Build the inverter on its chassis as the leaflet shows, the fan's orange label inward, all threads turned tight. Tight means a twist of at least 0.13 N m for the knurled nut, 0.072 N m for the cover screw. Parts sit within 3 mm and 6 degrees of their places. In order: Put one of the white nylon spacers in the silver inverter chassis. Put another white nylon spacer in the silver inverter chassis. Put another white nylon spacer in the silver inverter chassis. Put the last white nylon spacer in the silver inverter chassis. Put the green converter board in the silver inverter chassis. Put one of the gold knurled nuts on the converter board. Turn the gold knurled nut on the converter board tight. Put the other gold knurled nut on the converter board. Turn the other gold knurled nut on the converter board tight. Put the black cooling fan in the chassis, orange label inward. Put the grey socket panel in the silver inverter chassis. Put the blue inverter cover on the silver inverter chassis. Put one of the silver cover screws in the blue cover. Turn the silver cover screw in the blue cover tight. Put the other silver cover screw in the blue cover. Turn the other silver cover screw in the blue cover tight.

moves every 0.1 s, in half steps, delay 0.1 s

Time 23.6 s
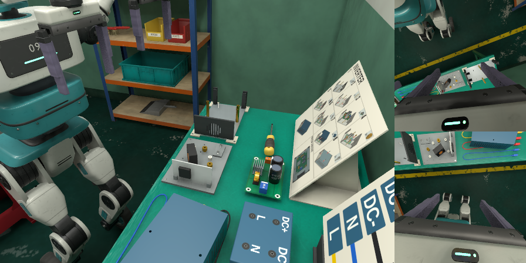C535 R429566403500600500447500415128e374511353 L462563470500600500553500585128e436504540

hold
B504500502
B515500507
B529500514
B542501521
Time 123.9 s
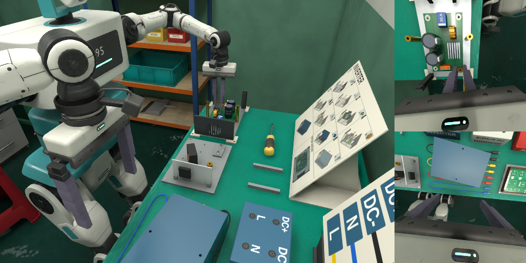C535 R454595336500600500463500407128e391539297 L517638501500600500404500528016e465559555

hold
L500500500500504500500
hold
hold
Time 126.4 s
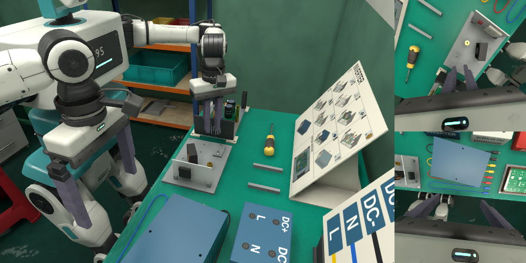C535 R454595336500600500463500407128e391539297 L507620423499600501407500463022e507565499

L485526406498470500500
L490546438498478500500
L495562471498490500500
L499556492
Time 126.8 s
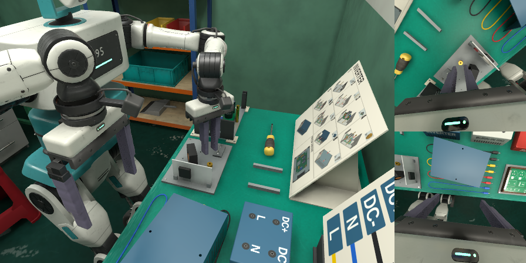C535 R454595336500600500463500407128e391539297 L504628406500600501416500446022e508567481

L500536498
L500516500
hold
hold
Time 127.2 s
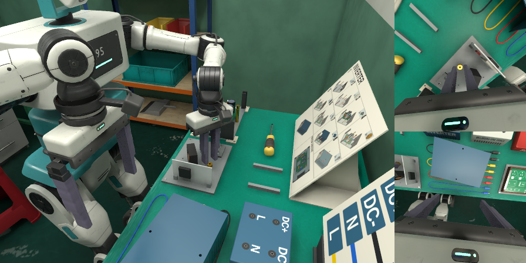C535 R454595336500600500463500407128e391539297 L504634405500600500416500446022e508572480

hold
L500512500
L500524500
L500528502
L500526502
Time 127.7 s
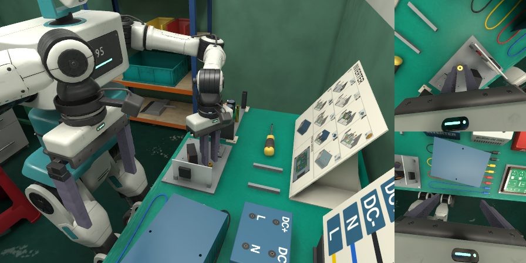C535 R454595336500600500463500407128e391539297 L504637405500600500416500446022e507573481

L502516500
hold
hold
L500500500500500500487
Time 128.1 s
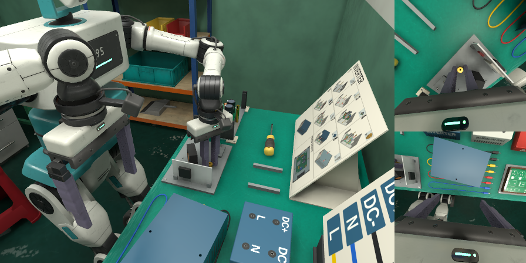C535 R454595336500600500463500407128e391539297 L504641406500600500416500446022e507575481

hold
hold
hold
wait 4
L500486500500490500500
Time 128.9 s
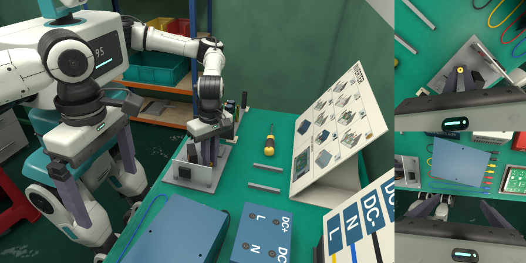C535 R454595336500600500463500407128e391539297 L504641406500600500416500446017e507575481

L500470502500478500500
L503450507500460500500
L506438515500444500500
L511436530502432500500
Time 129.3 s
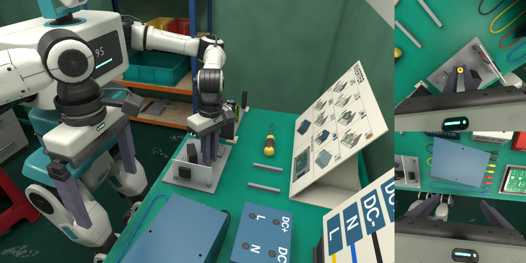C535 R454595336500600500463500407128e391539297 L504634406500600500427500432017e508572481

L517442545502424500500
L523452558500422500500
L529464572500422500500
L533476582502420502500
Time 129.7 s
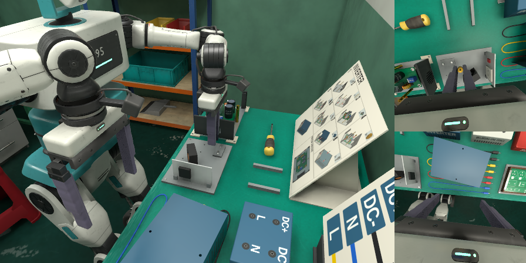C535 R454595336500600500463500407128e391539297 L508622416500600499473499404017e508568490

L534486591502420502500
L535496595502422500500
L537500597502422500500
L537506595502422500500
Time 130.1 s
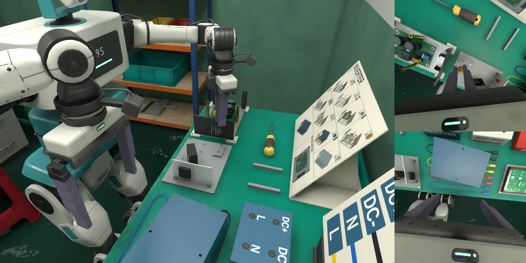C535 R454595336500600500463500407128e391539297 L515618435500600499533499406017e505567508

L535512593502422500500
L533520584500422500500
L529532572500422500500
L519552544502428500500
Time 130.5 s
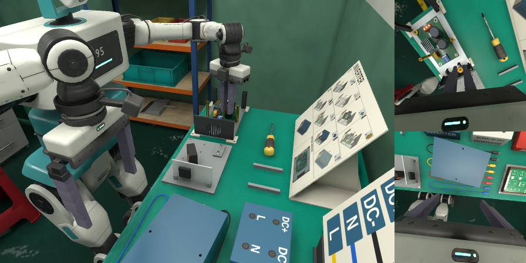C535 R454595336500600500463500407128e391539297 L522621455500600499581500441017e497567525

L507568517502440500500
L501558504502462498500
L500536502500482498500
L500516500
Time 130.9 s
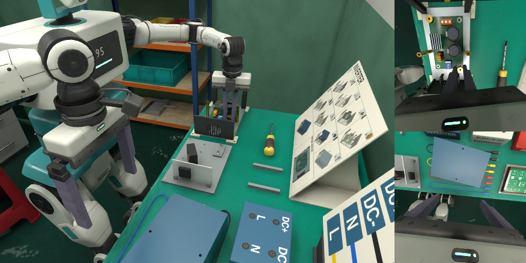C535 R454595336500600500463500407128e391539297 L525633462500600500598500481017e493571530

hold
hold
hold
L500502500
L500506500
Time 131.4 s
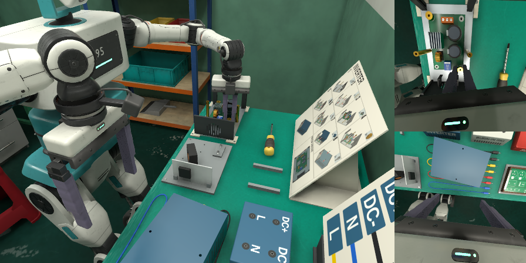C535 R454595336500600500463500407128e391539297 L525635462500600500599500483017e493571530

L498510498
L498510498
L500508500
hold
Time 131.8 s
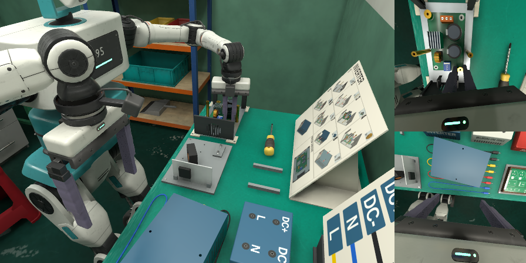C535 R454595336500600500463500407128e391539297 L525637462500600500599500483017e493572530

L500500500
hold
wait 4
L500500500500544500500
L500500500500590500500
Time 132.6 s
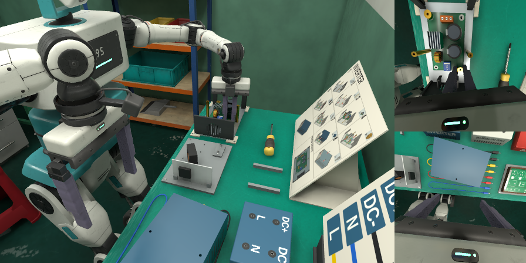C535 R454595336500600500463500407128e391539297 L525637462500600500598500479017e493572530

L500500500500606500500
L500500500500606500500
L500500500500606500500
L500500500500608500500
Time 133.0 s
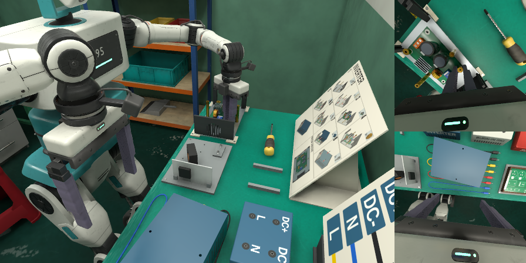C535 R454595336500600500463500407128e391539297 L525637462500600500554500416017e493571530

L500500500500608500500
L500500500500608500500
L500500500500606500500e502492498
L500500500500606500500
